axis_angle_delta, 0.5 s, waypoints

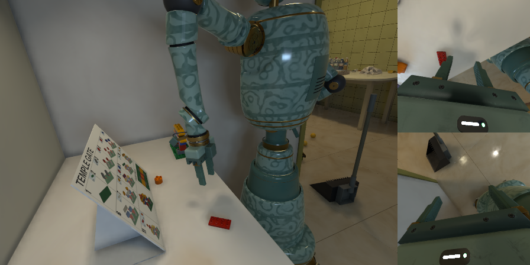R 26 -335 732, -34 -30 -89, -62 78 -3, 110. L 3 519 867, -12 -5 -99, 25 -97 2, 50. Base. Camera -381 920 1240, 66 -65 -37, -72 -69 -8

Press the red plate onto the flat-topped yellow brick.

right position: 0.0 0.0 0.0
left position: -8.3 4.7 -4.2; rotation: 0.05 0.29 0.96 9.4
base: 0.0 0.0 0.0
